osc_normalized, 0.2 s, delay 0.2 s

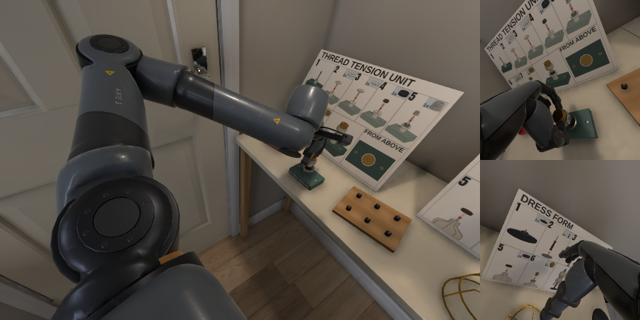R 592 -162 228, 0 1 -100, 88 -48 0, 96, tips 17 -13 122, 29 106 123, 6 107 125, -18 107 121. L 548 259 77, -2 -1 -100, -97 -22 2, 10, tips 17 -27 108, 25 -63 109, 6 -44 69, -13 -40 61. Camera 105 63 471, 49 55 -67, 75 -66 0

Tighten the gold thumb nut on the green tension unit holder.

[0.000, -0.001, 0.000, 0.000, 0.000, -0.001, -1.00, 0.000, 0.000, 0.000, 0.000, 0.000, 0.000, 0.000, 0.000, 0.000, 0.000, 0.000, 0.000, 0.008, 0.000, -0.005, -0.009, -0.001, -0.481, 1.00, 0.000, 0.000, 0.000, 0.000, 0.000, 0.000, 0.000, 0.000, -0.011, 0.000, -0.006, -0.011]
